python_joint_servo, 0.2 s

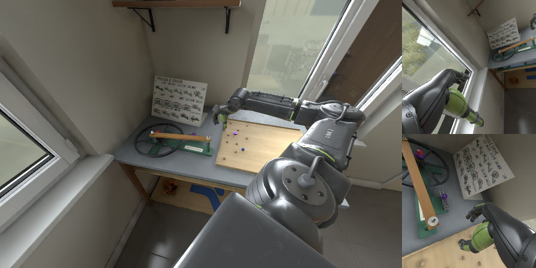R joints 96 101 -102 105 70 -55 30, 383 -559 162, -6 -1 -100, 94 -34 -5, 54, tips 15 13 124, 24 81 125, 6 82 125, -10 40 66, -21 39 60. L joints 115 84 -30 130 -54 102 -142, 205 270 500, 24 -11 -97, -87 43 -26, 96, tips 15 12 123, 21 -106 124, 4 -106 125, -13 -107 122, -28 -104 102. Torso joints 401. Base. Head -48 42. Camera 75 -63 617, 50 -55 -67, -74 -67 0
right.servo_j([1.680, 1.762, -1.780, 1.825, 1.218, -0.957, 0.519])
right.gripper.move(0.054)
right.move_thumb(0.015, 0.013, 0.124)
right.move_index(0.024, 0.081, 0.125)
right.move_middle(0.006, 0.082, 0.125)
right.move_ring(-0.010, 0.040, 0.066)
right.move_little(-0.021, 0.039, 0.060)
left.servo_j([2.001, 1.469, -0.521, 2.267, -0.943, 1.787, -2.483])
left.gripper.move(0.096)
left.move_thumb(0.015, 0.012, 0.123)
left.move_index(0.021, -0.106, 0.124)
left.move_middle(0.004, -0.106, 0.125)
left.move_ring(-0.013, -0.107, 0.122)
left.move_little(-0.028, -0.104, 0.102)
torso.move(0.401)
base.move(0.000, 0.000, 0.000)
head.move(-0.836, 0.734)

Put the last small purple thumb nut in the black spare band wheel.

right.servo_j([1.660, 1.775, -1.768, 1.717, 1.210, -0.932, 0.536])
right.gripper.move(0.037)
right.move_thumb(0.015, 0.019, 0.124)
right.move_index(0.024, 0.075, 0.125)
right.move_middle(0.006, 0.075, 0.125)
left.servo_j([2.000, 1.474, -0.522, 2.270, -0.941, 1.782, -2.487])
